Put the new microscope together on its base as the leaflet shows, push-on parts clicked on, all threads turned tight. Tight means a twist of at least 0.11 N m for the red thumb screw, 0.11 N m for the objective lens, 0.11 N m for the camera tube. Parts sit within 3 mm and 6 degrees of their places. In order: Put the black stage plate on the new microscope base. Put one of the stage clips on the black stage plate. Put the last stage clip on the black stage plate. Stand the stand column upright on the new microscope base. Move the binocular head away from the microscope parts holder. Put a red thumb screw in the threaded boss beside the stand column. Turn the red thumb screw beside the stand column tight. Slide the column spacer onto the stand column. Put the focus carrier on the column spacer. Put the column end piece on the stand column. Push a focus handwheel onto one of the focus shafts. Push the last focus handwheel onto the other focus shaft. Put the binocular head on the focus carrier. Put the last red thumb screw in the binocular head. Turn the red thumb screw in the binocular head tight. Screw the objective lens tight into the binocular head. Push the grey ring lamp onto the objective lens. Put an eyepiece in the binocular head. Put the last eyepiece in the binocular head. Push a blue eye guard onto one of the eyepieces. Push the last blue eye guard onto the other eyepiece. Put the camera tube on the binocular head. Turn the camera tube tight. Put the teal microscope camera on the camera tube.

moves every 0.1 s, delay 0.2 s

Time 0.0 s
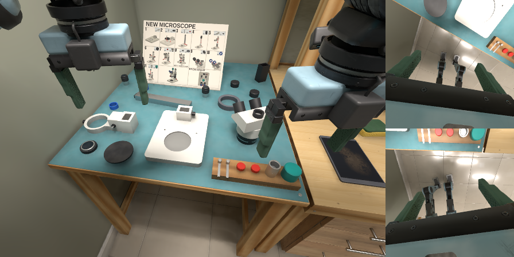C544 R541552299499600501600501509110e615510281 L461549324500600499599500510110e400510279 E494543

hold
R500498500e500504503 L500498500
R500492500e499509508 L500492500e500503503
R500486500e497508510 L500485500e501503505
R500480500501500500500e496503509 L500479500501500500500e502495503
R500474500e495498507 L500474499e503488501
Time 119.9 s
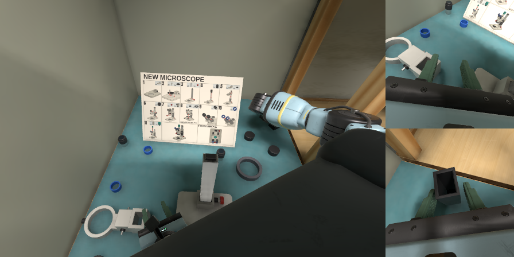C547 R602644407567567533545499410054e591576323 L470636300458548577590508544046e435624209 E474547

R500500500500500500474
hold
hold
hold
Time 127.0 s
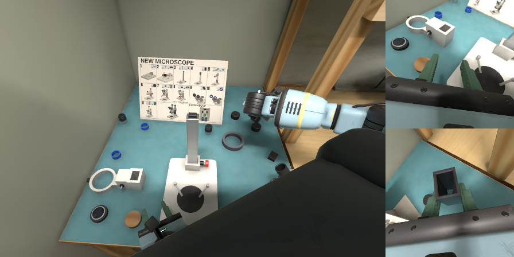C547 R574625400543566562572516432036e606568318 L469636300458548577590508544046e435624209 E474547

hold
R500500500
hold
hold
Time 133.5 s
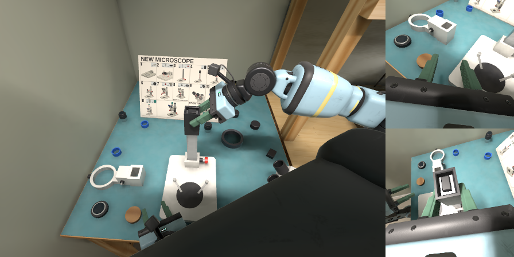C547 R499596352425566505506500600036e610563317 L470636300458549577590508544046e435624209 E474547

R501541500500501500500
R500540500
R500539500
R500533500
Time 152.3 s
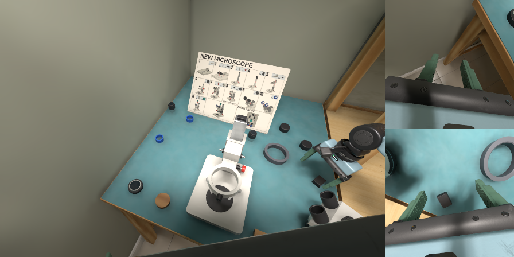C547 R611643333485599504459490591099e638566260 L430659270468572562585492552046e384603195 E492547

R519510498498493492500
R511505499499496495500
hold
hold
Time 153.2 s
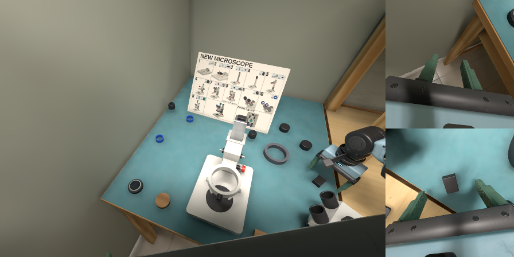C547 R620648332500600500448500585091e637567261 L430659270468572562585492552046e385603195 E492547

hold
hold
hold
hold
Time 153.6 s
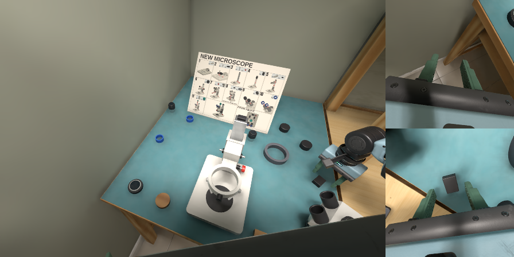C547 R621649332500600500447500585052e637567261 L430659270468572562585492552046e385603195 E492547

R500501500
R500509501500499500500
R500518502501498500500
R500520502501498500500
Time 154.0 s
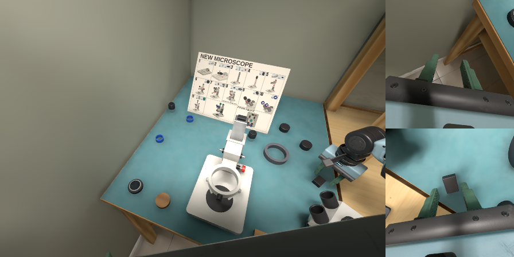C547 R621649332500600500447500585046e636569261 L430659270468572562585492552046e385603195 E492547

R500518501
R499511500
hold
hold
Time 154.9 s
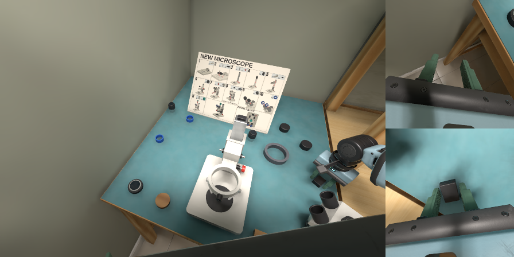C547 R620657332500600500446500584029e634573262 L430659270468572562585492552046e385603195 E492547

R500488500
R499477499
R495465497499502499500
R490456496498503498500
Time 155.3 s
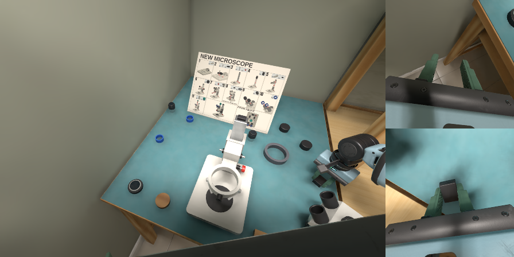C547 R620654332500600501446499584029e636570261 L430659270468572562585492552046e384603195 E492547

R487451497496504497500
R485450499495505496500
R483449503494505495500e497494513
R482449505493506494500
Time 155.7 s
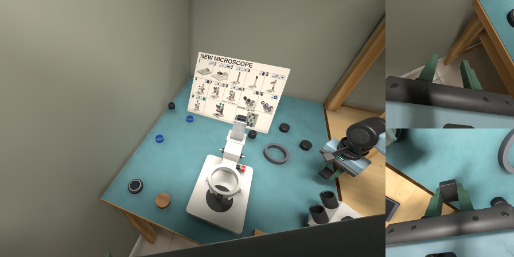C547 R616635331503600497450504586029e638562262 L430659270468572562585492552046e385603195 E492547

R481450508493506493500
R481453509493505492500e482507532
R483461508493504493500e484500530
R487472506495504494500e488490525
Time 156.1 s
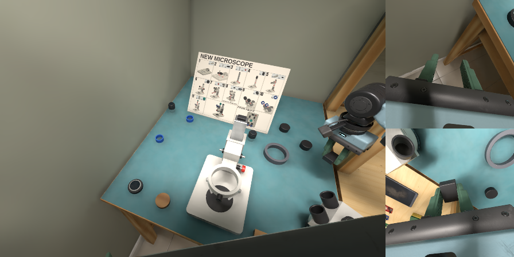C547 R608612333512598487459517590029e633564273 L430659270468572562585492553046e385603195 E492547

R489477506496503495500e493480521
R489476506497503495500e494470519
R488476505497504495500e493466519
R486473507498504496500e491464518
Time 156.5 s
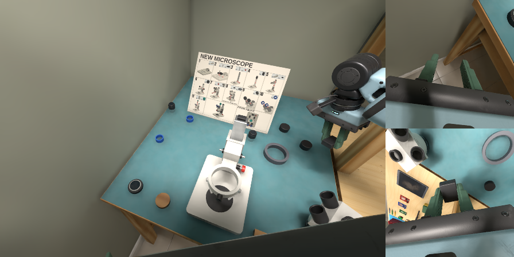C547 R602600336520596479466527590029e629556283 L430659270468572562585492553046e385603195 E492547

R485475506497504496500e489467518
R482469506498505495500e486463518
R475463506499507495500e480457520
R468457507501509495500e477456518
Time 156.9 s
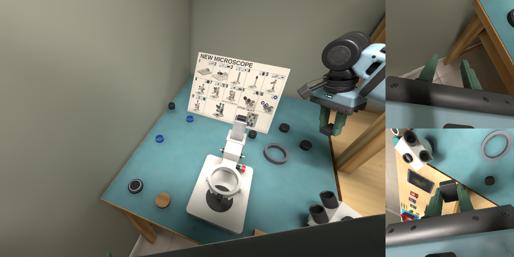C547 R596588339525593473473533591029e624540291 L430659270468572562585492553046e385603195 E492547

R464458505503510496500e476463516
R461463502504510499500e478466511
R458465500507511502500e480463505
R455468498509512503500e480461501
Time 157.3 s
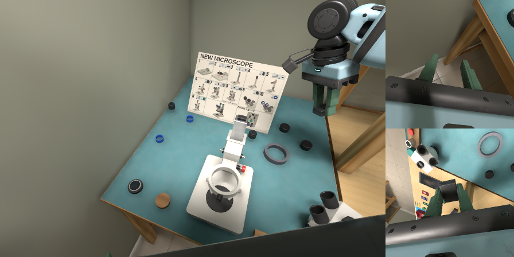C547 R579569341526593473490531595029e614523297 L431659270468572562585492553046e385603195 E492547

R454473497511512505500e484466498
R454480497512513507500e488477498
R455487497511513507500e490488501
R457491499511513507500e490491502
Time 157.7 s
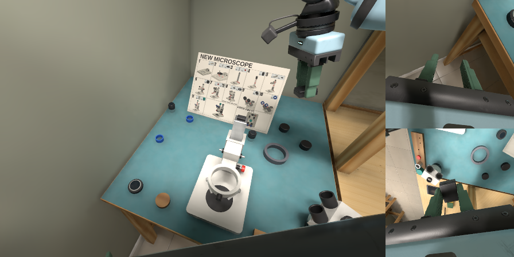C547 R559557340516597484507515599029e607509297 L431659270468572561585492553046e385603195 E492547

R463503501509512506500e491495503
R468513503507511506500e492501506
R472525507506511505500e493511511
R476535509505511504500
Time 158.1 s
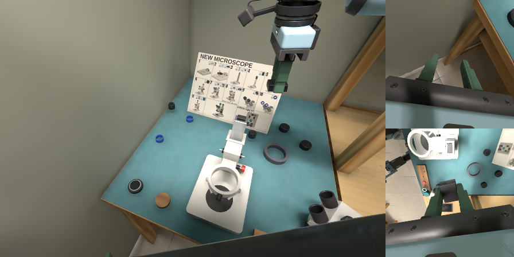C547 R544556340506600495522503597029e603507299 L431659270468572562585492553046e385603196 E492547

R483540510504509503500
R490535508502506502500
R495529505
R498519502
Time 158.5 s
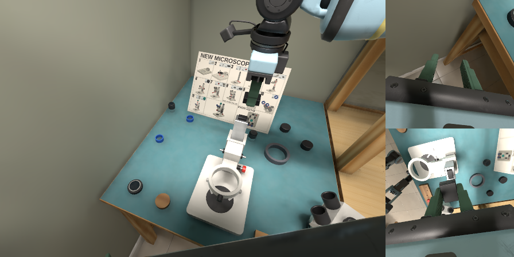C547 R535573344501600501537499593029e600513303 L431658269468572562585492552046e384603195 E492547

hold
hold
hold
R501500500
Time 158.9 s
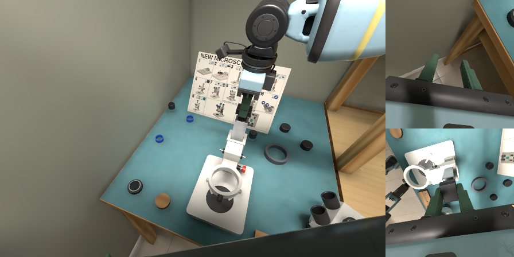C547 R534578344500600501537499593029e599515305 L431658269468572562585492552046e384603195 E492547

R501503500500500499500
R501508499501500498500e499500500
R500511499e498501501
R500510500e499502501
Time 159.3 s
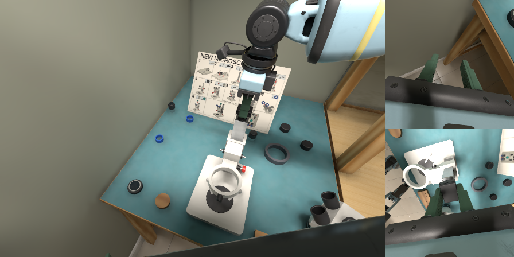C547 R534580345502600502537497593029e599516305 L430659270468572562585492552046e384603195 E492547

R501512500e499504502
R501507500
R500506500
R500504500
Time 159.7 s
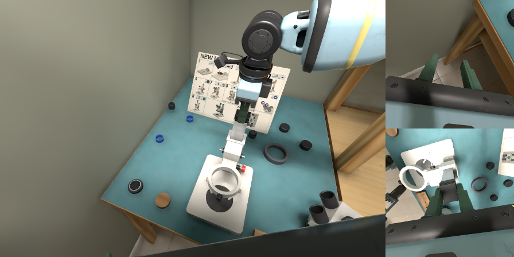C547 R534584345502600502537497593029e599517306 L430659270468572562585492553046e385603196 E492547

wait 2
R501506500
R501509500
R501511500
R501514500
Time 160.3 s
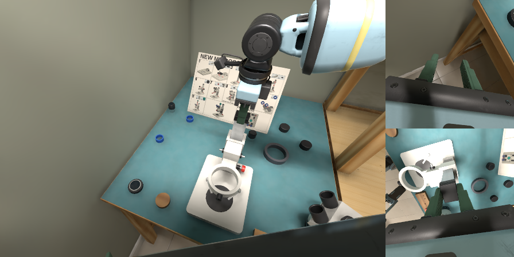C547 R534585346502600503537497593029e599518306 L430659270468572562585492552046e385603196 E492547

R501516500
R502516500
R502517499
hold
hold
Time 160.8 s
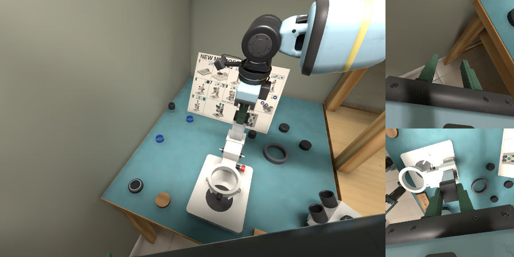C547 R534585346501600503537497593029e599518307 L430660270468572562585492552046e385603196 E492547

hold
R501518500
R501518500500499498500
R501518500501499498500
R502518500500500500500
R502518500499500501500
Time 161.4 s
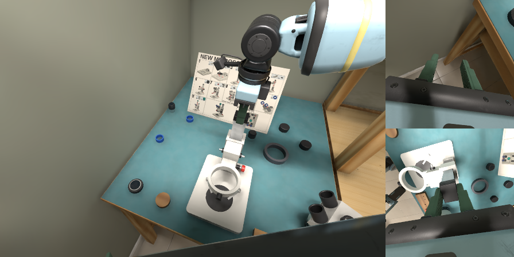C547 R534585346502600504537496593029e599518307 L430660270468572562585492552046e385603196 E492547

R501518499497499501500
R501518499495499500500
R501518499497500498500
R502518499498500496500
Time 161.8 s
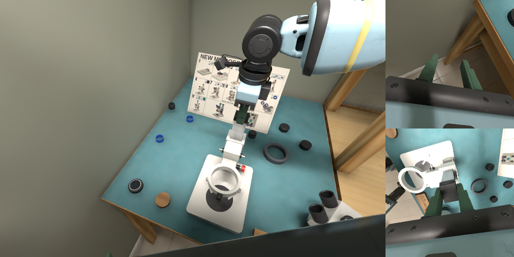C547 R534585346501600503537497593029e599519307 L430659270468572562585492552046e385603196 E492547

R502515499499500497500
R502513499499500499500
R502509499499500500500
R502506499
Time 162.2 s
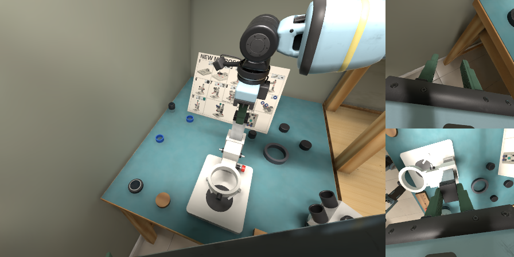C547 R534585346502600502537497593029e599518307 L431659270468572562585492552046e385603196 E492547

R501503499
R500501500
hold
hold
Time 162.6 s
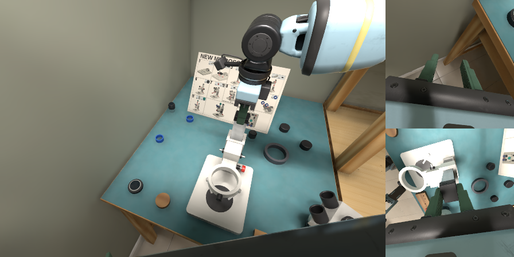C547 R534585345502600502537497593029e599518306 L430659270468572562585492552046e385603195 E492547

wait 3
R501501499499499499500
R501502500
hold
hold
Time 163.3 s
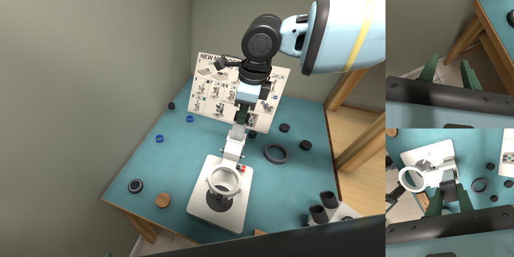C547 R534585345502600502537497593029e599518306 L430659270468572562585492552046e385603196 E492547

hold
R500502499500500499511
hold
hold
hold
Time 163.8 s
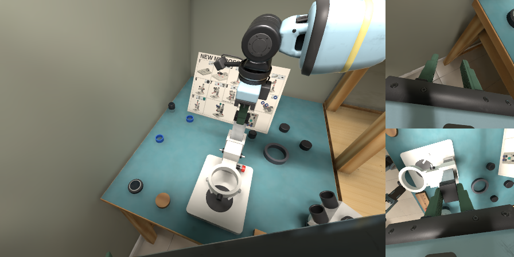C547 R534585345502600502537497593040e599519306 L430659270468572562585492552046e384603196 E492547

R500494500
R500482500e499490497
R508479499501503500500e505488493
R521486497502509498500e516492488
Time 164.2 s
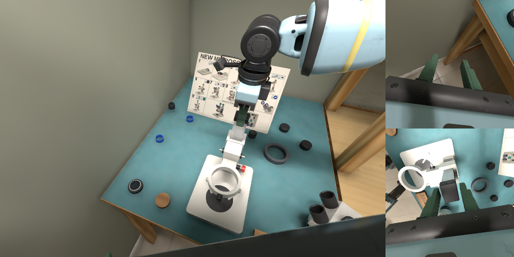C547 R534581345502600502537497593040e599517306 L430659270468572562585492552046e384603195 E492547

R533500495503514497500e522498486
R538512495504516497500
R539520496505518496500
R537521498505518496500
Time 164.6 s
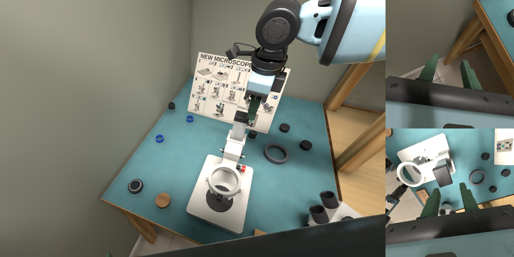C547 R544579343506600506550492586040e608515300 L430659270468572562585492552046e384603195 E492547

R534521500506518497500
R532522502506517497500
R531521504506517497500e513509491
R528521506506518497500e510507493
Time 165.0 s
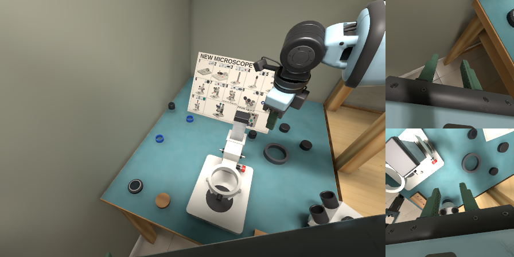C547 R562589343514598512573482566040e617520294 L430659270468572562585492552046e384603195 E492547

R525520508507517498500e508509495
R523521509507516498500e508516497
R523520510507516498500e508518497
R523520510507517499500
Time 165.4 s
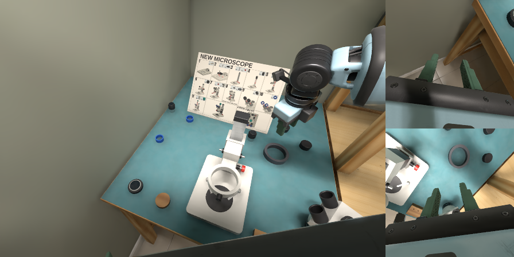C547 R572597345520597517585474546040e621525292 L430659270468572562585492552046e385603195 E492547

R524521511508517499500
R524523511509516499500
R524523511509517499500e506517497
R525523511509517499500e506519497
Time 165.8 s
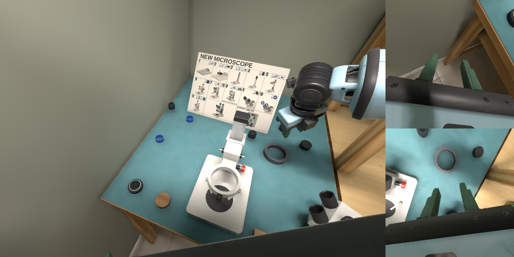C547 R583606350527594521593469519040e623531291 L430659270468572562585492552046e385603196 E492547

R526524511509516500500e504515497
R525523512510516500500
R526523511510516500500
R526526510510516500500
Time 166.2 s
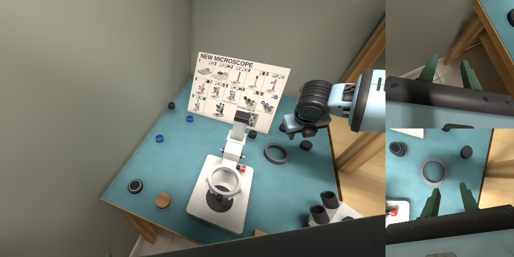C547 R594617355533590527594468491040e625538290 L430659270468572562585492552046e384603196 E492547

R526524511511516501500
R524524512511515501500
R523523512511515501500
R521522512512515501500
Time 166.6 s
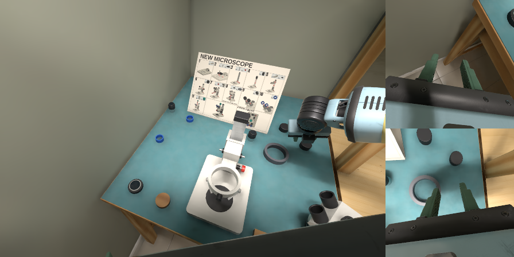C547 R605628360540586531589472463040e625544290 L430659270468572562585492552046e384603196 E492547

R519520512512514502500e495510505
R518520512511514502500
R516519512511513502500
R514517512512513502500
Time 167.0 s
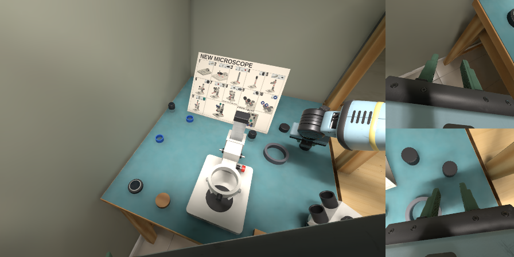C547 R615637365546581536578482440040e622549292 L430659270468572562585492552046e385603196 E492547

R512515511512512502500
R510514510510511502500
R507509508507507501500
R503504504503503500500
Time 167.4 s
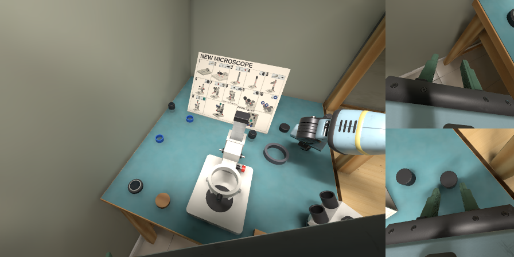C547 R621645371552576540564497423040e619555294 L430659270468572562585492552046e384603196 E492547

hold
hold
hold
hold
